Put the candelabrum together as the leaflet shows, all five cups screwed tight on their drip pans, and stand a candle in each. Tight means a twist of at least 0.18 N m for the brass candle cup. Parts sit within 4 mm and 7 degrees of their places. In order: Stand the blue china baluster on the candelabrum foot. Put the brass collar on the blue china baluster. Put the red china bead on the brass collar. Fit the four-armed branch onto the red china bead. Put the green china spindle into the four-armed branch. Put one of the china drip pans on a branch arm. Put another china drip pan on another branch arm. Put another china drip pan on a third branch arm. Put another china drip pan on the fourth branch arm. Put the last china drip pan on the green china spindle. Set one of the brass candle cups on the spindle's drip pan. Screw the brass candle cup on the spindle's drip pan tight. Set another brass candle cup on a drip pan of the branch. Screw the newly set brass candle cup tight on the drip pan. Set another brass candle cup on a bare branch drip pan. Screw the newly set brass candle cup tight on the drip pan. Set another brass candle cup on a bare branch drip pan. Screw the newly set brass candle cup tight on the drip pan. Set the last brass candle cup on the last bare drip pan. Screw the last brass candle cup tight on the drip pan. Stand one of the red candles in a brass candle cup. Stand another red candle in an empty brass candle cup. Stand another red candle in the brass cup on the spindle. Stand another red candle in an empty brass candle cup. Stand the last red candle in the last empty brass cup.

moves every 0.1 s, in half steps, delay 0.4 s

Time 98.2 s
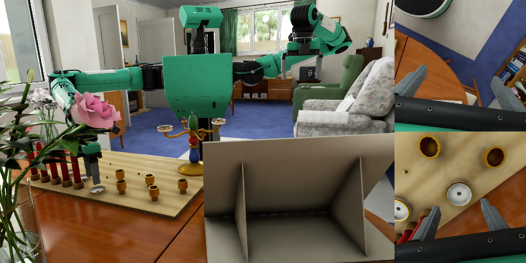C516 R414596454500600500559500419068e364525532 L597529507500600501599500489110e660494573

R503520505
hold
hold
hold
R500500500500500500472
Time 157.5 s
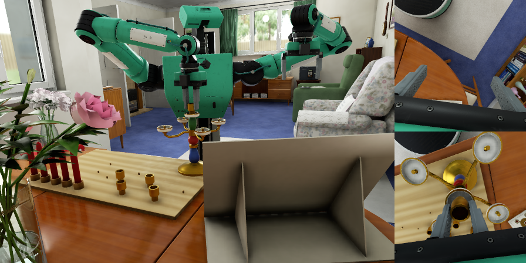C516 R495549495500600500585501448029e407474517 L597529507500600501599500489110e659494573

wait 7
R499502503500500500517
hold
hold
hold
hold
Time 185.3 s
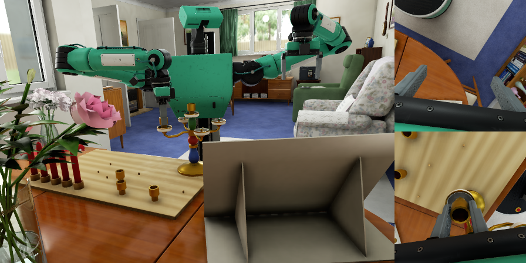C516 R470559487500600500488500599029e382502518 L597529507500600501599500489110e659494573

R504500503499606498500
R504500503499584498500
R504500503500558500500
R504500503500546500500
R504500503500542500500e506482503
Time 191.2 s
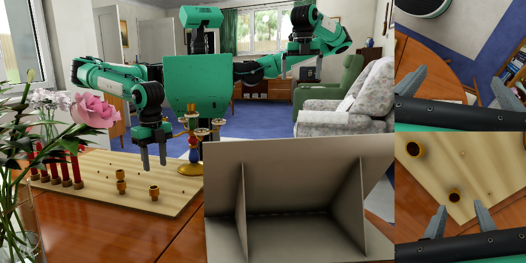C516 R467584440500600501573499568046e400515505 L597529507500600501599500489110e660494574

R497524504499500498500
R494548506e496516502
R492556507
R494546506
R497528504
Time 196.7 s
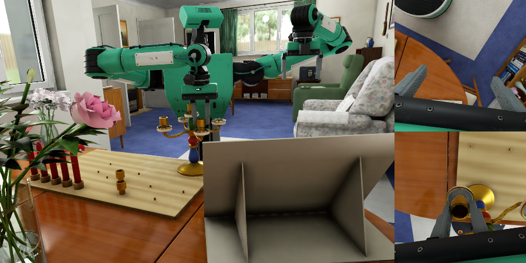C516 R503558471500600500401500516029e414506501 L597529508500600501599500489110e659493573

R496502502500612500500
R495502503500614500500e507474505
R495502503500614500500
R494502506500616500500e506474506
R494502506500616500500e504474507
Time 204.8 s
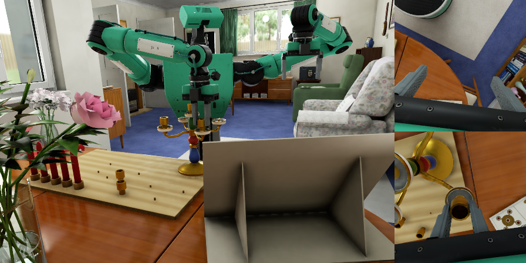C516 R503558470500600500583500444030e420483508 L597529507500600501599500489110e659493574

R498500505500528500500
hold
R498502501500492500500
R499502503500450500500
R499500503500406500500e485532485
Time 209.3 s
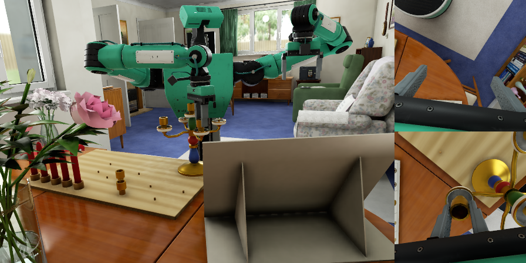C516 R503559470500600499456501590029e415502502 L597529507500600501599500489110e659493573

R497504511503620501500e511470508
R497504511503622501500e509472509
R498504513503622501500e511472508
R498504513502622499500e511472508
R498506513504622498500e512470509
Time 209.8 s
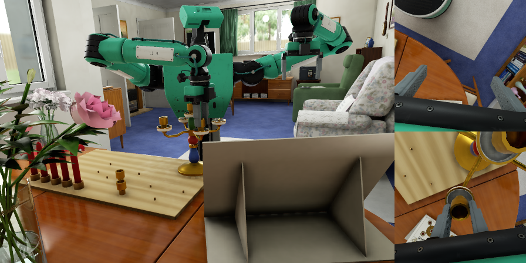C516 R503558470500600499568501574029e416495504 L597529507500600501599500489110e659493573

R498506513504622500500e515468510
R498504513503620501500e516468512
R498504513502620499500e516466512
R497504511502622499500e517462516
R499504510502622499500e520462516
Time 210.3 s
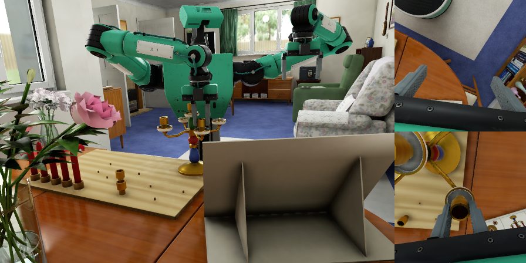C516 R503558470500600499599500484029e418487506 L597529507500600501599500489110e659493574

R498502508502614499511e520466516
R498502508502574499500
hold
R497500504500506500500
R498502501500494500500
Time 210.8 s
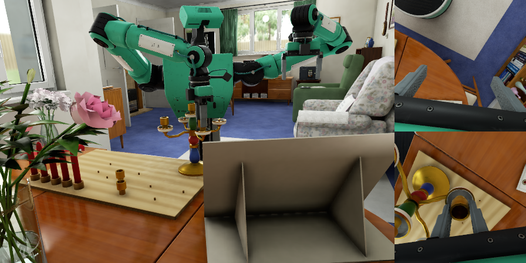C516 R503559470500600500522500402029e422478510 L597529507500600501599500489110e659493574

R498502501500452500500
R498502501500408500500e486528487
R496502502500386500500
R498500501500382500500e485534485
R499502503500380500500
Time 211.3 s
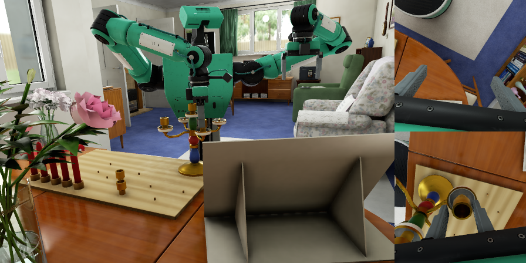C516 R503559471500600501505501400040e423476511 L597529507500600501599500489110e659493574

R499502503500380500500e491532487
R497502504500382500500
R496500502500380500500e493528490
R497502504500380500500
R499502503498382501500e495526491
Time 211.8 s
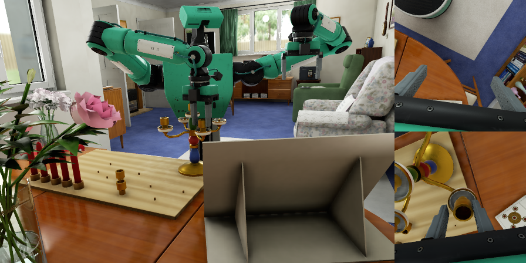C516 R503559471500600501584501445041e419485507 L597529507500600501599500489110e659493573

R499502503500382500500
R498502501500380500500e496522493
R498502501500380500500
R498500501500380500500e497520495
R498502501500380500500
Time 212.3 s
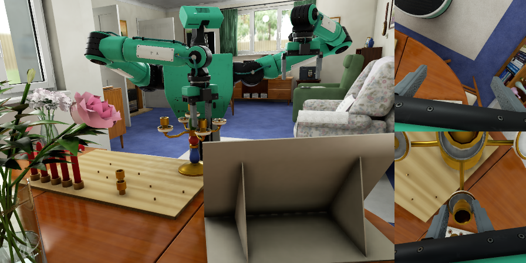C516 R503559471499600500587501549040e417493504 L597529507500600501599500489110e659493574

R496502502498382501500e497518495
R499502503497382499500
R499500503500382500500e498516496
R499502503500380500500
R499502503500380500500e503514496
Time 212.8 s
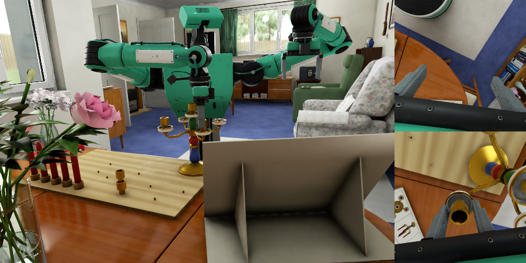C516 R503559471499600500486500599040e415500503 L597529507500600501599500489110e659493573

R497502504500380500500
R499502503500380500500
R499502503500380500500e501512497
R497502504500388500477
R499500503499430498500
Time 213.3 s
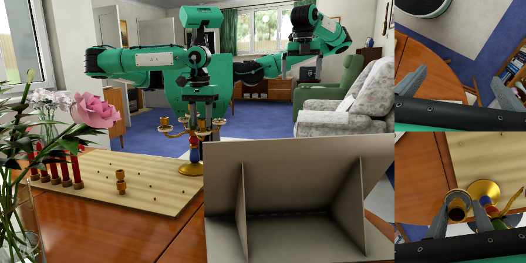C516 R503559471500600500410500544040e414506501 L597529507500600501599500489110e659493573

R496502502500474500500
hold
hold
R499500503499500498500
hold
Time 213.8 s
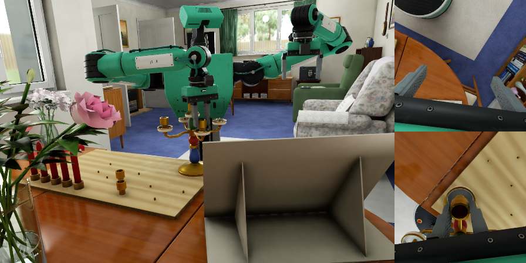C516 R503559471500600500413500451029e414510501 L597529507500600501599500489110e659493574

hold
R499502503499544498500
R499502503499588498500e499486503
R496502502500606500500
R496502502500608500500e502480504
R494502501500610500500
R494502501500604500500e500480504
R493502504500580500500
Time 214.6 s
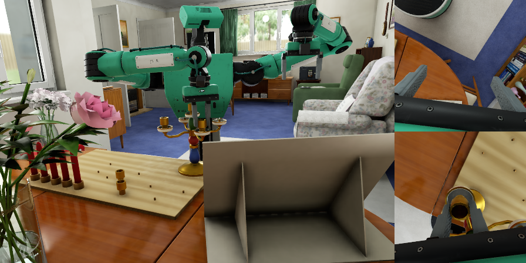C516 R503559471500600500401500488029e414509501 L597529507500600501599500489110e659493574

R494502506500554500500
R494502506500540500500
R495502507500536500500
R495502507500536500500e502486504
R495502507500536500500
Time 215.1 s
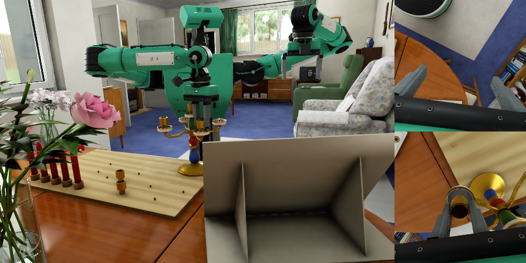C516 R503559470500600499425500567029e415505501 L597529507500600501599500489110e659493573

R495502507500536500500
R495502507500536500500
R496504509500536500500
R496504509501536502500
R496504509503536501500e505488502
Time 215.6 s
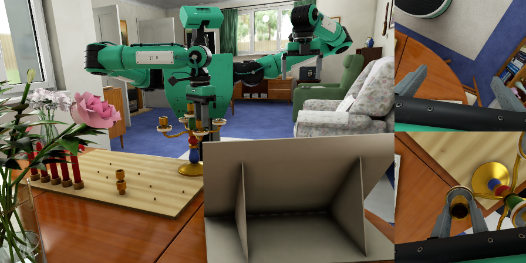C516 R503559470500600499449501586029e415503502 L597529507500600501599500489110e659493574

R496504509502536499500
R496504509501536502500
R497504511503536501500
R496504509503536501500
R497504511503536501500
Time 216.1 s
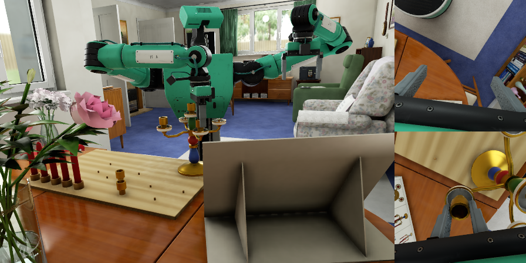C516 R503559470500600499482501598029e415501502 L597529507500600501599500489110e659493574

R497504511503536501500
R497504511503540501500e505488502
R497506511503566501500e506482503
R497506511503592501500e507478505
R496506514503604501500e507478505
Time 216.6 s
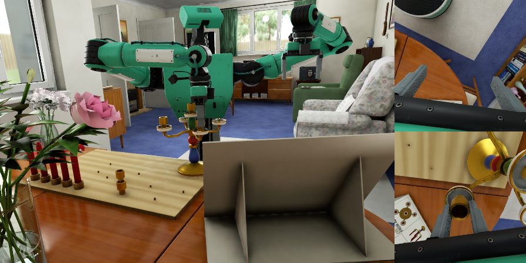C516 R503559470500600499512501599029e415499503 L597529507500600501599500489110e659493574

R496506514504604500500e507480505
R496506514504582500500e507482505
R496508514504558500500
R496506514503544501500
R496506514503540501500
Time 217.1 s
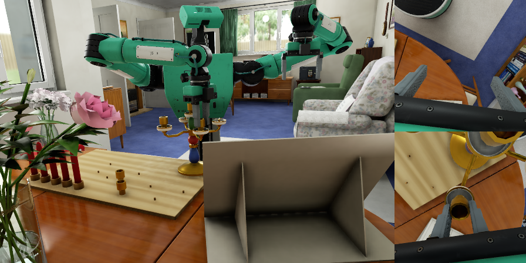C516 R503558469500600498577501564029e416495504 L597529507500600501599500489110e659493574

R498508513504540500500
R498508513504540500500
R496508514503540501500e508488502
R496506514503540501500e511484503
R496506514503540501500
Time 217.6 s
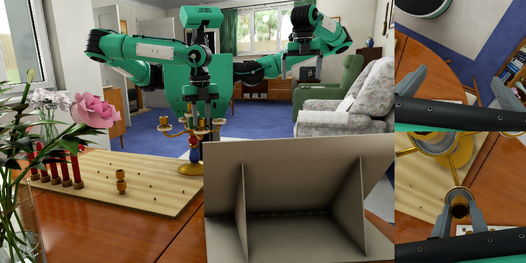C516 R503558469500600499598500520029e417491505 L597529507500600501599500489110e659493574

R496506514503540501500
R496506514504540500500
R497506511504540500500
R497506511504540503500
R498506513503538501500e511486503
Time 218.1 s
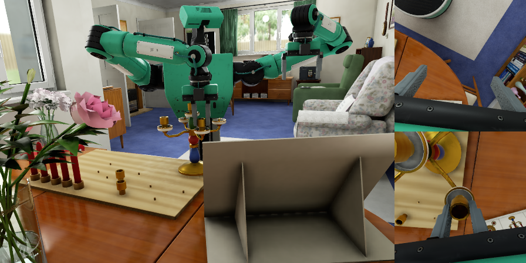C516 R503558470500600499598500482029e418488506 L597529507500600501599500489110e659493574

R498506513503538501500e509484504
R495504512503540501500e509486504
R495504512503540501500
R497504511503540501500
R497504511503540501500
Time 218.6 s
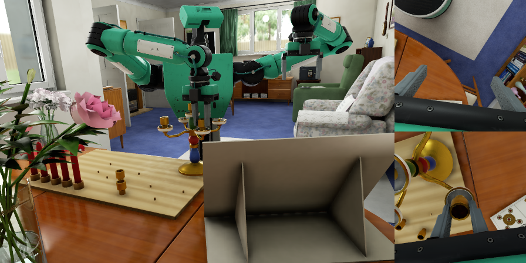C516 R503559470500600499586499449029e419486507 L597529507500600501599500489110e659493574

R497504511503540501500
R497504511503540501500e510484506
R497504511503540501500
R497502511503540501500
R496502509503540501500
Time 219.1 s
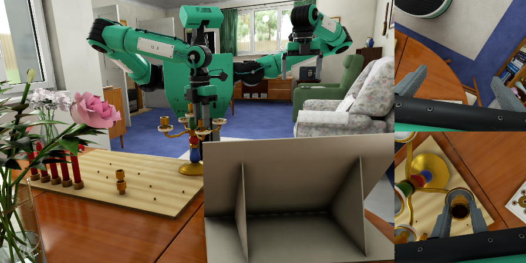C516 R503559470501600500561499421029e420483508 L597529507500600501599500489110e659493574

R498502508503540501500
R498502508502540499500
R497500504500492500500
hold
hold
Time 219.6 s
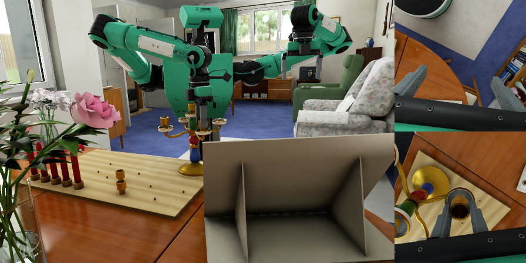C516 R503559470500600500529500404029e421480509 L597529507500600501599500489110e659493574

hold
hold
R497498504500518500500
R497498504500534500500e509482509
R497498504500528500500
hold
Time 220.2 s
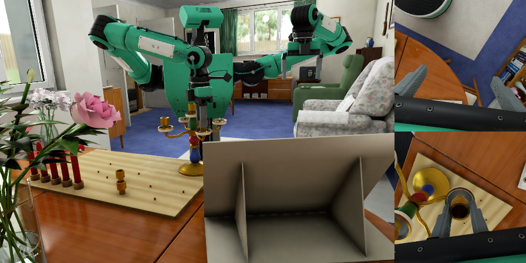C516 R503559470500600500528500404029e421480509 L597529507500600501599500489110e659493574

hold
R497498504498502501517
hold
hold
hold
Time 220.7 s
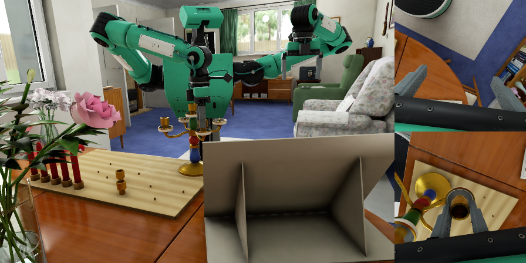C516 R503559470501600500512500401029e423478510 L597529507500600501599500489110e659493574

hold
hold
hold
R490480503500492500500
R477458503502480499500
R450450504499458498500
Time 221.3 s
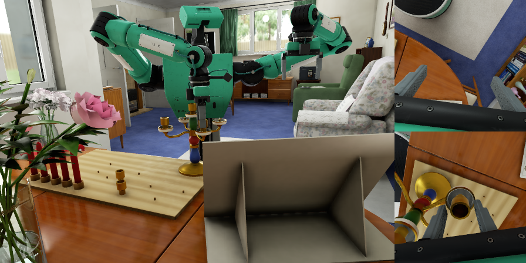C516 R503559470500600500511500401046e423478510 L597529507500600501599500489110e659493573

R428462505500438500500
R413482504500424500500e424514519
R412504505500420500500e423524517
R412518505500418500500e421534518
R413528506501418502500e425540518
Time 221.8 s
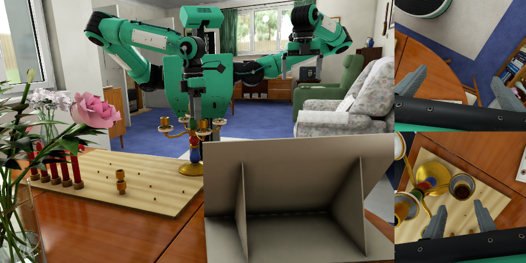C516 R496551470501600500533499406046e417477512 L597529507500600501599501489110e659493573

R414542505501422502500e430546517
R419554505500424500500e435546519
R420560507500426500500e439546522
R421560506498428501500e442548522
R423564505498428501500e445544525
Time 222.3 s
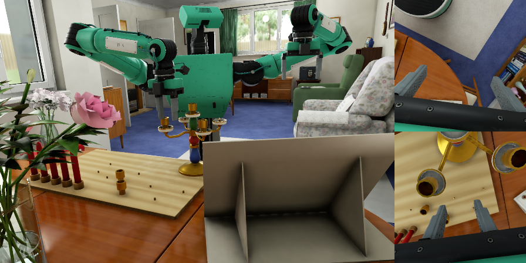C516 R473553471500600501588500452046e395484517 L597529507500600501599501489110e659494573

R425566504500430500500
R425568504501432502500
R426570506501432502500
R428570505500434500500
R429568504498438501500e463532532
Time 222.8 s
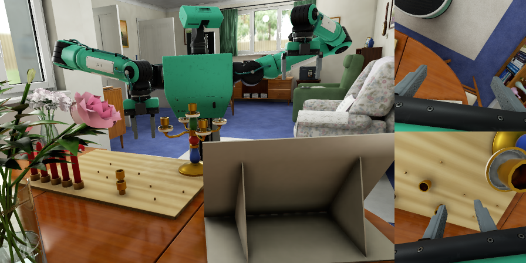C516 R453569472500600500599500516046e378497523 L597529507500600501599500489110e660494573

R441556505498448501500
R459538504500462500500
R479520502500480500500
hold
hold
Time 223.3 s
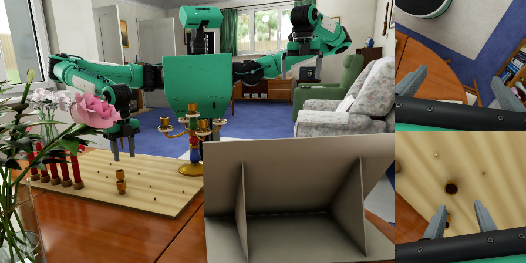C516 R434587473500600500573500569046e367509531 L597529507500600501599500489110e660494573

hold
hold
R501516502
R501532502
R499540503
R497542504
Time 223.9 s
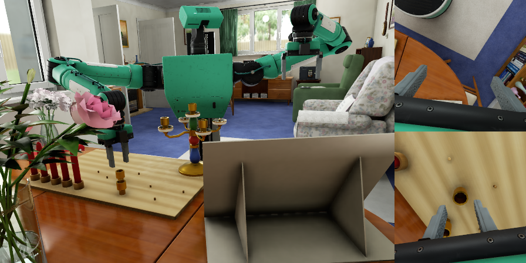C516 R430590473500600500563500577046e364512533 L597529507500600501599500489110e659494573

R497538504
R497530504
R498516501e500496500
hold
hold
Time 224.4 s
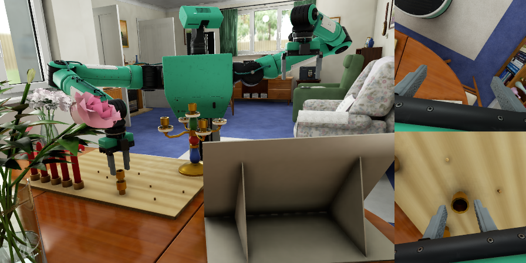C516 R430598473500600501563500577046e364516532 L597529507500600501599500489110e659494573

R499502503
R499502503500500500471
hold
hold
hold
R499498503
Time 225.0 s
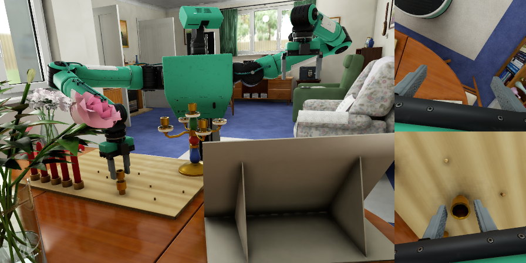C516 R430602473500600500563500577046e365517532 L597529507500600501599500489110e659494574

R502480504497496499500
R507458510497488499500
R522442529500470500500
R538436545500452500500
R547434554500442500500e501464506
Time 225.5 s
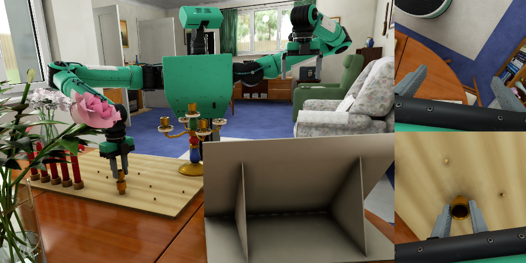C516 R430601473500600500563500577029e365517532 L597529507500600501599500489110e659494574

R547436557500438500500e505462504
R546436555500438500500e508462502
R547434554502438499500
R549434553502438499500
R553436551500436500500
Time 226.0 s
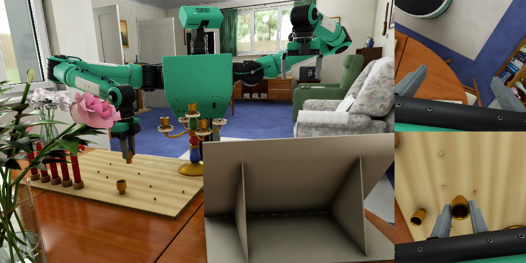C516 R438585483500600499531501595029e363511535 L597528508500600501599500489110e659494574

R557444547500432500500
R560452543501430502500e533470473
R562456539500430500500e541466471
R564458538500430500500e543466470
R565458536502430499500
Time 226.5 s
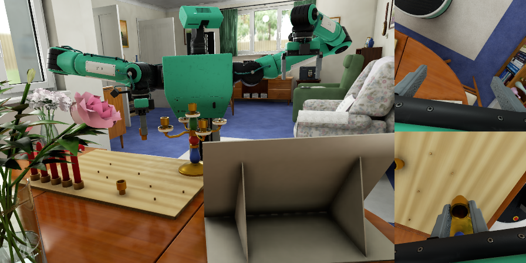C516 R452568496500600499473501596029e366502534 L597529508500600501599500489110e659494573

R565460531502430499500
R566460526500430500500
R570460519499430498500e560478463
R573466513499430498500e564478463
R574472510500430500500
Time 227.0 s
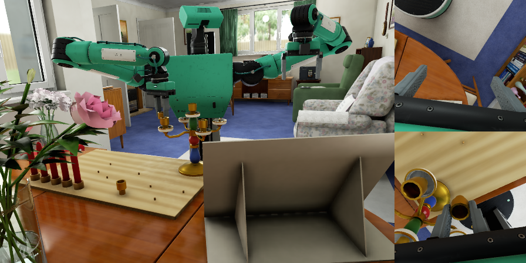C516 R468556506500600500420500560029e376495526 L597529508500600501599500489110e659493573

R574480506500430500500
R575486500499430498500
R578500497499430498500e577508461
R579512494500430500500e581514461
R579522491500430500500e580520463
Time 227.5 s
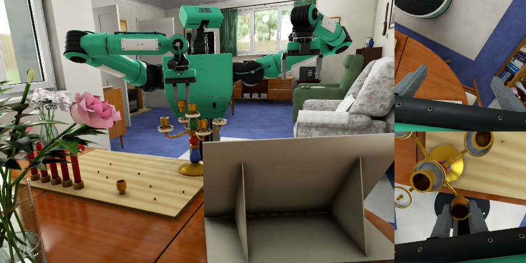C516 R488547510500600500400500500029e393491516 L597529508500600501599500489110e659493573

R575526491499434498500
R560528493499446498500
R543526495499462498500
R521516498499480498500
hold
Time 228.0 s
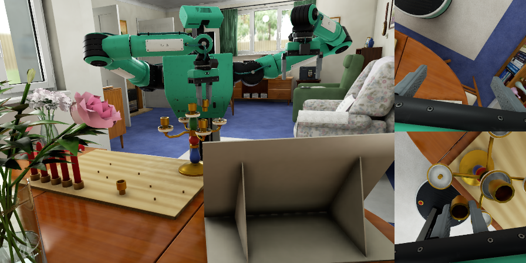C516 R509549508499600501420500440029e414494505 L597529507500600501599500489110e659493573

hold
hold
hold
R502502499
R504504495
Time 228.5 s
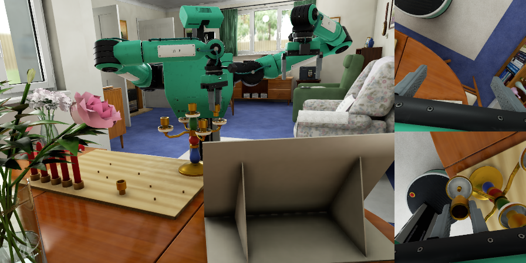C516 R517553507500600500437500422029e424500501 L597529507500600501599500489110e659493573

R506504494
R506504494
R504502495
R504504495498502501500
R505506497
R504508498
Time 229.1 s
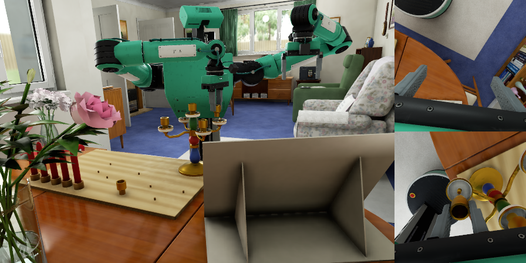C516 R518553506500600500437500422029e425500500 L597529507500600501599500489110e659493573

R502508499
R498510501
R499512503
R499512503
R499512503
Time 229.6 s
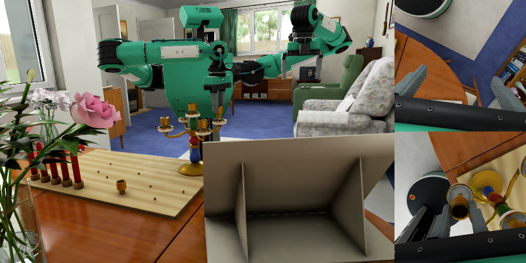C516 R519554504499600500436500423029e426501500 L597529507500600501599500489110e659493573

R498510501e498496501
R498506501
hold
hold
R498500501500548500500
